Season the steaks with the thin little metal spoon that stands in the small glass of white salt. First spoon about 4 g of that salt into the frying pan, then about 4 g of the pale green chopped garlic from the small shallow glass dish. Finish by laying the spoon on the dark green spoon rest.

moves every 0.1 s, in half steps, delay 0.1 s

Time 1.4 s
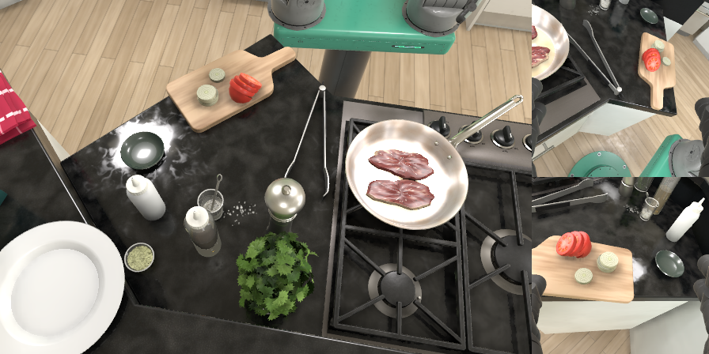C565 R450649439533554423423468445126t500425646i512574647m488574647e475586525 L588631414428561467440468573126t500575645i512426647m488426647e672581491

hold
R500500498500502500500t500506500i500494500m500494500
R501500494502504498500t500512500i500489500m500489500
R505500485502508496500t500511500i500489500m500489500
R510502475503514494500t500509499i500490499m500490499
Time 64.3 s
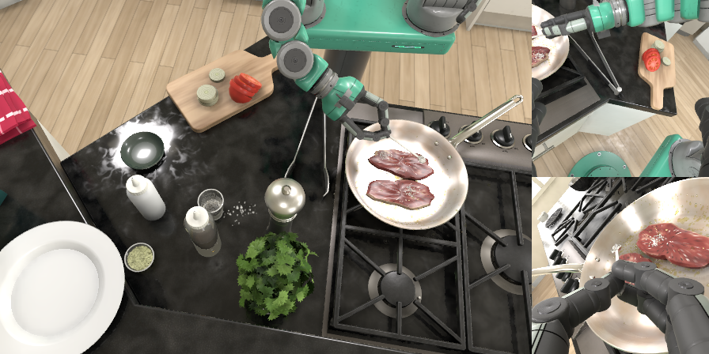C565 R564674357580540454440555442000t500495644i512501644m488503645e536605429 L588631414428561467440468573126t500575645i512426647m488426647e672581491

hold
hold
hold
hold
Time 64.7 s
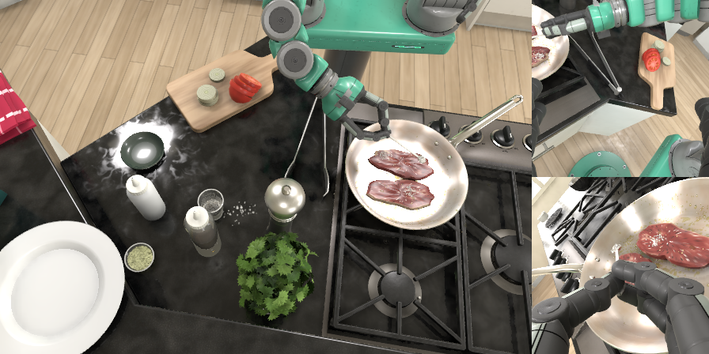C565 R564674357580540454440555442000t500495644i512501644m488503645e536605429 L588631414428561467440468573126t500575645i512426647m488426647e672581491

hold
hold
hold
hold
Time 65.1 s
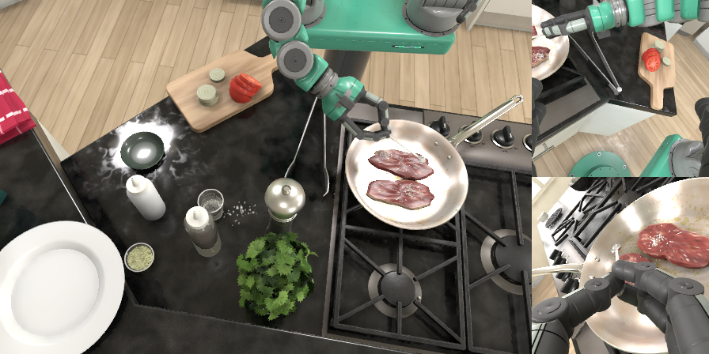C565 R564674357580540454440555442000t500495644i512501644m488503645e536605429 L588631414428561467440468573126t500575645i512426647m488426647e672581491

hold
hold
hold
hold
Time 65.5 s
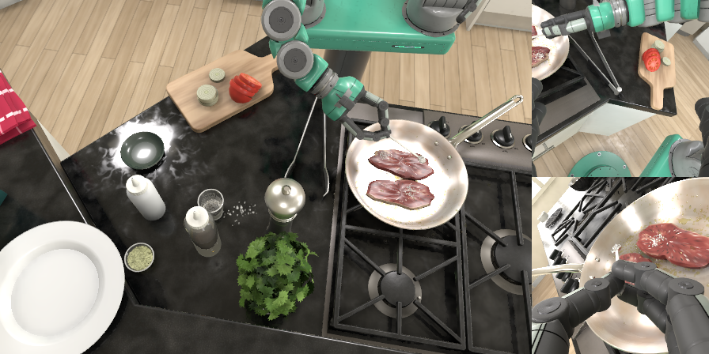C565 R564674357580540454440555442000t500495644i512501644m488503645e536605429 L588631414428561467440468573126t500575645i512426647m488426647e672581491

hold
hold
R500498500487494509500
R502498502470486521500
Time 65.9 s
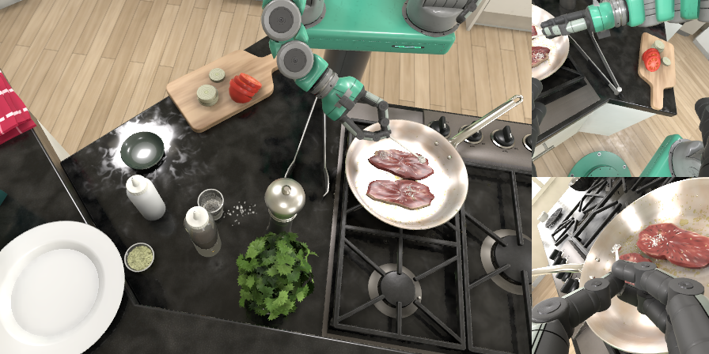C565 R564674357579540454439551439000t500495644i512501644m488503645e536605429 L588631414428561467440468573126t500575645i512426647m488426647e672581491

R502496502451476533500e533514509
R502494502438470540500e535516511
R500494504432464543500e521504510
R501496506430462545500e511500507
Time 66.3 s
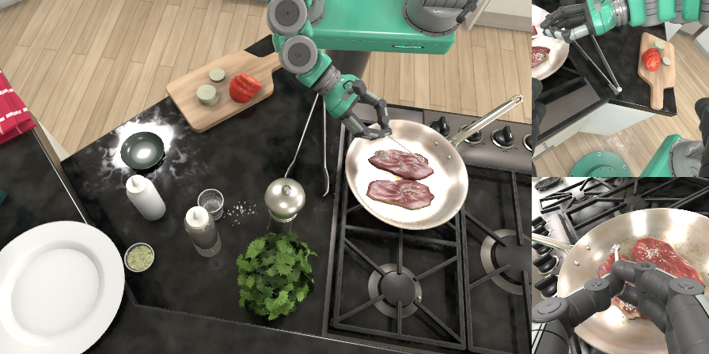C565 R564673358577543453450496414000t500495644i512501644m488503645e542607431 L588631414428561467440468573126t500575645i512426647m488426647e672581491

R498496504426458547500e505498506
R496498504422454548500e494492503
R494500505422452548500e486490497
R492500503422452548500e485492495
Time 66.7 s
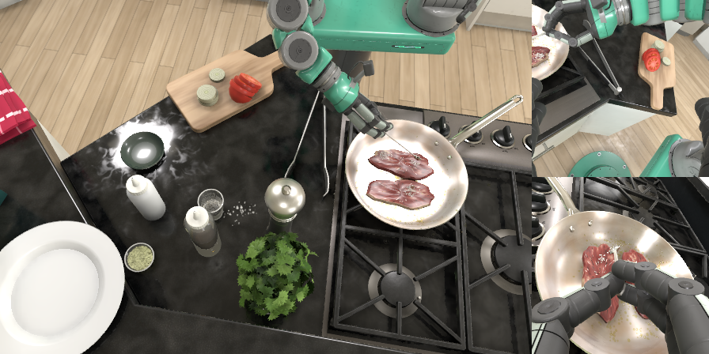C565 R563672359578544455491436424000t500495644i512501644m488503645e541606431 L588631414428561467440468573126t500575645i512426647m488426647e672581491

R490502503426452545500e485494493
R490502503430452543500e483494492
R494502501443460536500e483494492
R494502501454468527500
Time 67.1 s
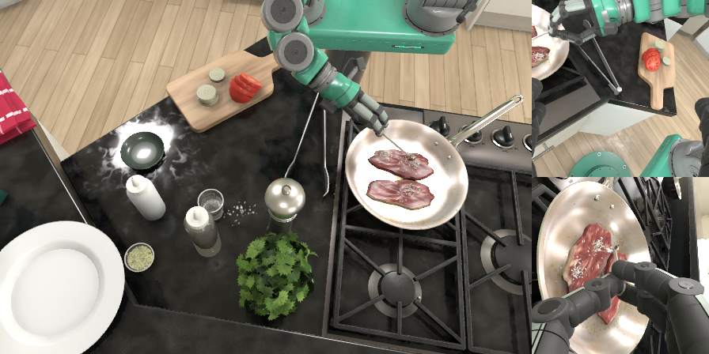C565 R562673360578546458529413460000t500495644i512501644m488503645e538604430 L588631414428561467440468573126t500575645i512426647m488426647e672581491

R494502501464476520500
R496500500473482517500e496498498
R496498498489492509500e488486501
R494492499506504501500e484480504
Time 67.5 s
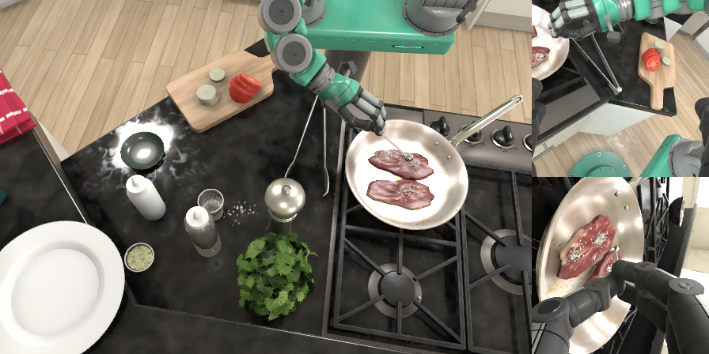C565 R560673359578547460543412481000t500495644i512501644m488503645e537604429 L588631414428561467440468573126t500575645i512426647m488426647e672581491

R494482499527518491500
R492476497545530484500
R489470493556540478500
R485468491562546476500
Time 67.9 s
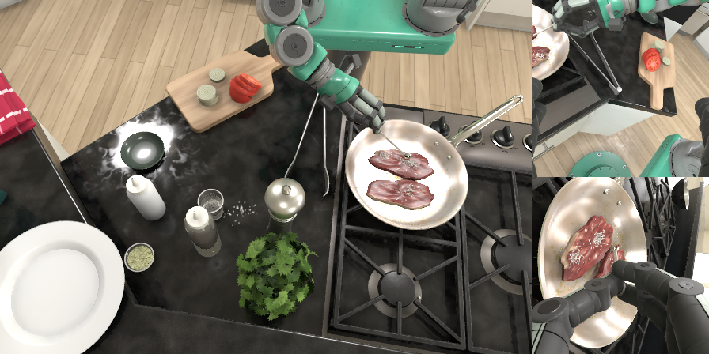C565 R558668359575551459528418449000t500495644i512501644m488503645e534598432 L588631414428561467440468573126t500575645i512426647m488426647e672581491

R481468494560548476500e500472518
R471472495560552478500e504476518
R456474498560560478500e505474526
R440474502560570478500e507474533
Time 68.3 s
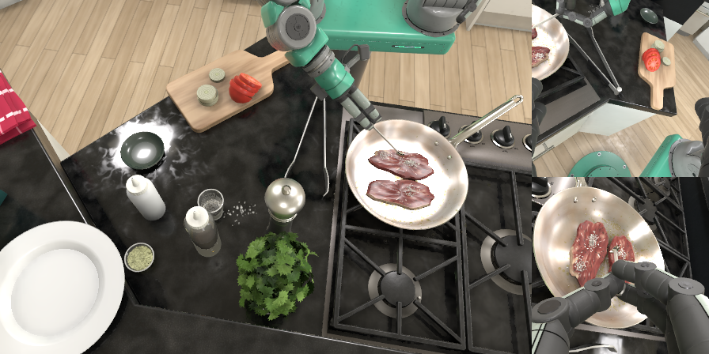C565 R552662358568558455488449415000t500495644i512501644m488503645e534592436 L588631414428561467440468573126t500575645i512426647m488426647e672581491

R428474507560580478500e514474539
R420474508556584476500e518478536
R414476504552586477500e517484527
R410480501546586477500e513488515
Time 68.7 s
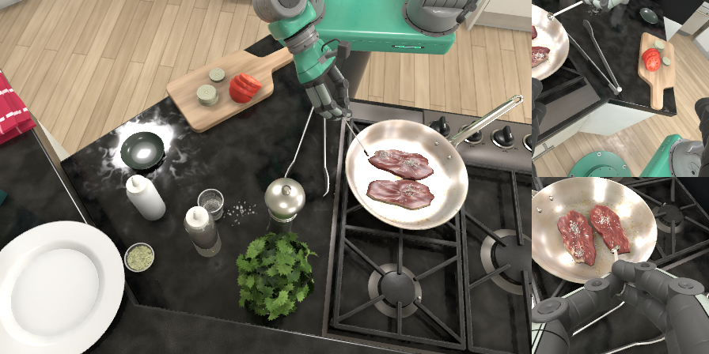C565 R532656359546571446427495432000t500495644i512501644m488503645e537587443 L588631414428561467440468573126t500575645i512426647m488426647e672581491

R413482498538576480500e506494503
R415488494531566485500
R412496486527560487500
R410500479523556490500
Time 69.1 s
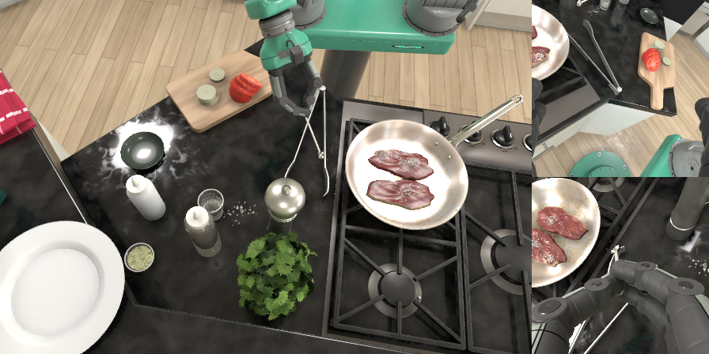C565 R512654357528579445405516475000t500495644i512501644m488503645e536586442 L588631414428561467440468573126t500575645i512426647m488426647e672581491

R403506475521554490500
R403506469519554492500
R404510467517550492500e452518458
R408514465515546492500e444522457
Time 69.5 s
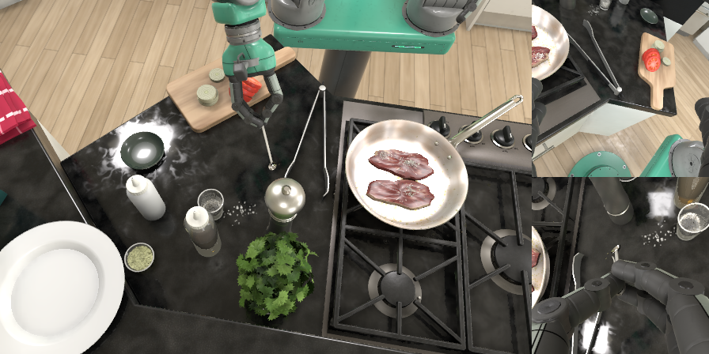C565 R494656351514585450403522510000t500495644i512501644m488503645e526588433 L588631414428560467440468573126t500575645i512426647m488426647e672581491

R416514468511542493500e440520464
R431510473510534495500
R448508477506524495500
R464506485504516498500
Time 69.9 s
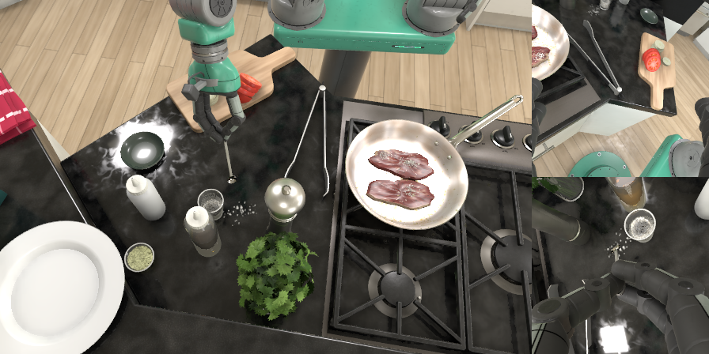C565 R478659345506589454410525536000t500495644i512501644m488503645e513592427 L588631414428560467440468573126t500575645i512426647m488426647e672581491

R483502494
R494502499500504500500
R500500500498502500500
hold
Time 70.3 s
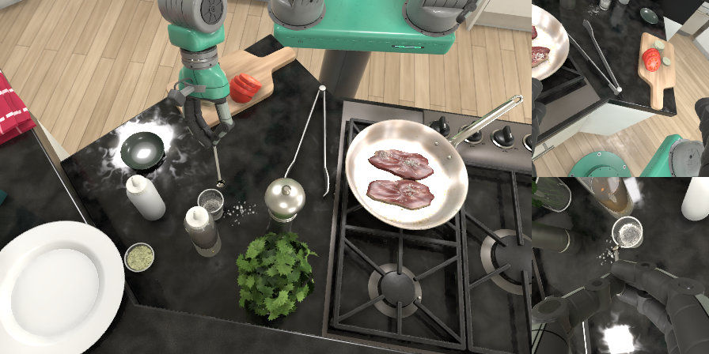C565 R476659344504589455412524540000t500495644i512501644m488503645e511592426 L588631414428561467440468573126t500575645i512426647m488426647e672581491

hold
hold
hold
hold
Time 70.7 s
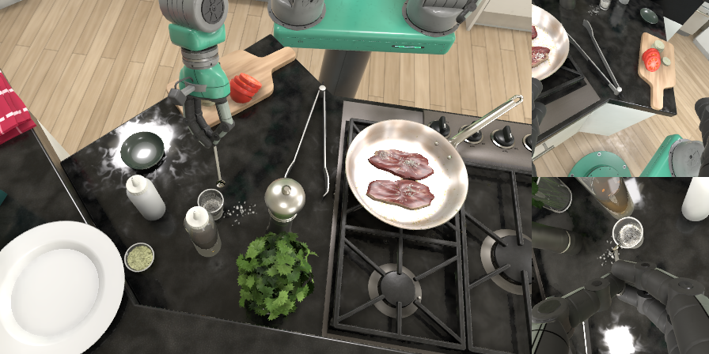C565 R476659344504589454412525540000t500495644i512501644m488503645e512592426 L588631414428561467440468573126t500575645i512426647m488426647e672581491

hold
hold
hold
hold
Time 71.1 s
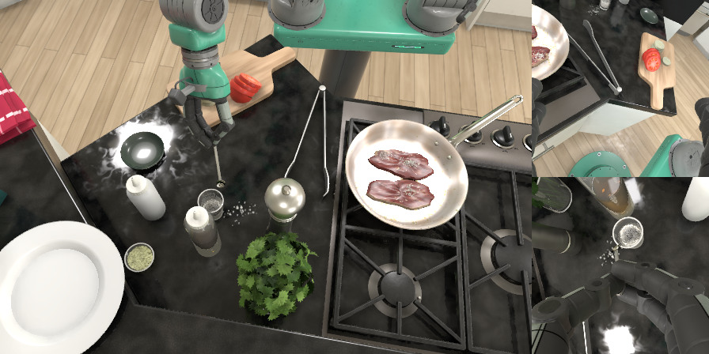C565 R476659344504589454412525540000t500495644i512501644m488503645e512592426 L588631414428561467440468573126t500575645i512426647m488426647e672581491

hold
hold
hold
hold
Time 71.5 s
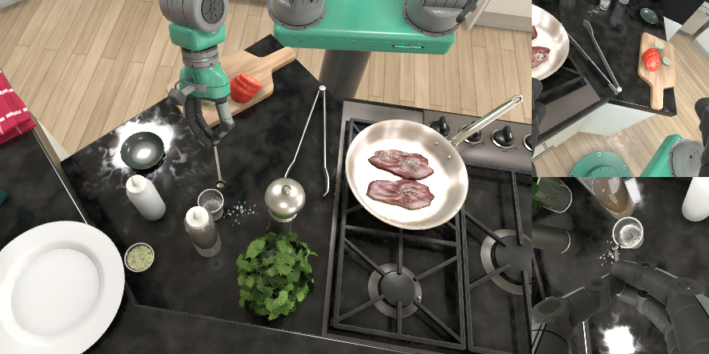C565 R476659344504589454412525540000t500495644i512501644m488503645e512592426 L588631414428561467440468573126t500575645i512426647m488426647e672581491

hold
hold
hold
hold
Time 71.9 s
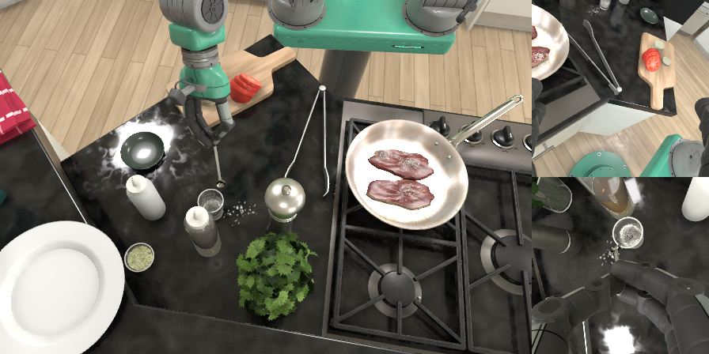C565 R476659344504589454412525540000t500495644i512501644m488503645e512592426 L588631414428561467440468573126t500575645i512426647m488426647e672581491

hold
hold
hold
hold
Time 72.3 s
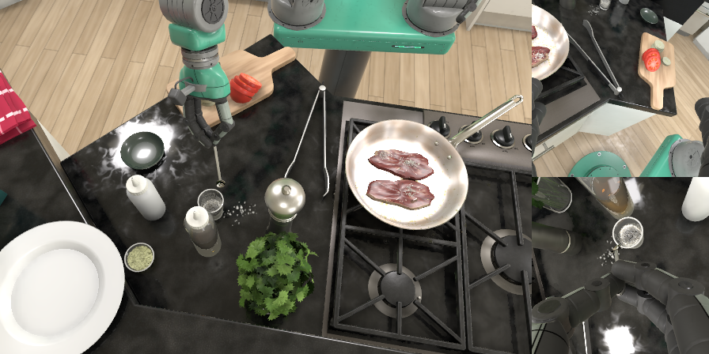C565 R476659344504589454412525540000t500495644i512501644m488503645e512592426 L588631414428561467440468573126t500575645i512426647m488426647e672581491

hold
hold
hold
hold
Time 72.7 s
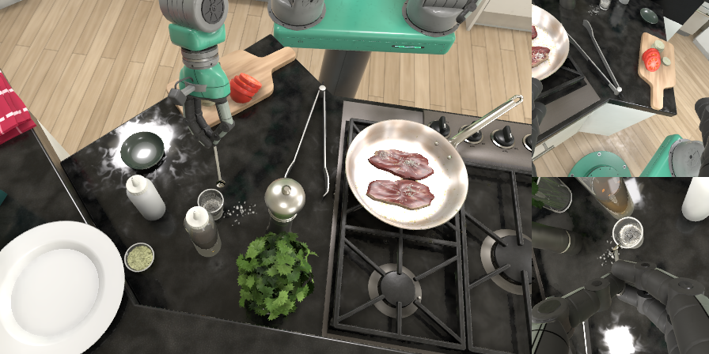C565 R476659344504589454412525540000t500495644i512501644m488503645e512592426 L588631414428561467440468573126t500575645i512426647m488426647e672581491

hold
hold
hold
hold
